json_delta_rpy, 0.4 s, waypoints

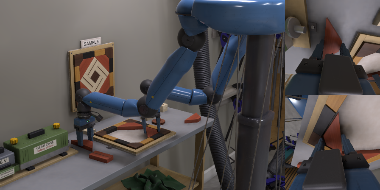R 391 77 40, -7 -7 -100, 69 71 -10, 59. L 560 369 26, -1 -1 -100, 0 -100 1, 54. Base. Camera -868 1646 852, 61 -73 -30, -76 -64 0

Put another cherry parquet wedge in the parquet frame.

{"right": {"position": {"x": -3.6, "y": -3.1, "z": -0.3}}, "left": {"position": {"x": -0.6, "y": -0.6, "z": 7.9}, "rotation": {"roll": 0.0, "pitch": 0.0, "yaw": 0.5}, "grip": 0.47}, "base": {"forward": 0.1, "left": 0.1, "turn_left": 0.0}}
